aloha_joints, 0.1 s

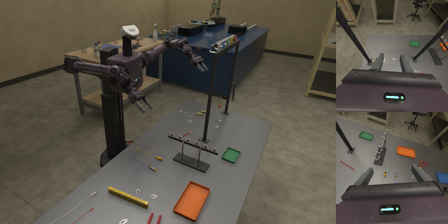R joints 55 133 -45 135 -39 0 -74, 428 -464 340, 77 -17 -62, 2 -96 29, 110. L joints 124 54 -99 107 -56 -8 -53, 629 161 409, 78 -28 -56, -33 -94 1, 46. Torso joints 662. Base. Camera 920 -1547 979, -28 83 -48, 94 34 3
[2.166, 0.942, -1.723, 1.872, -0.981, -0.141, -0.928, 0.42, 0.967, 2.318, -0.790, 2.352, -0.686, 0.004, -1.299, 1.00, 0.662, 0.000, 0.000, 0.000]

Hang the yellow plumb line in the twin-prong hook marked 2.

[2.168, 0.940, -1.722, 1.875, -0.985, -0.144, -0.924, 0.42, 0.974, 2.323, -0.797, 2.353, -0.681, 0.008, -1.303, 1.00, 0.662, -0.025, -0.034, -0.092]
